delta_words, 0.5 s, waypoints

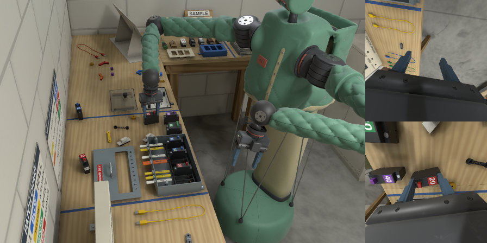R -108 1074 1484, 0 100 0, -93 0 -37, 55. L 270 904 959, -20 96 -21, 97 22 9, 72. Base. Camera 1137, 3 60 80, 100 -5 0

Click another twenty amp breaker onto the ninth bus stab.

R right 10 up 77 near 21 tipnear 2 cw 2 tipleft 4 close 8 L right 0 B500500500
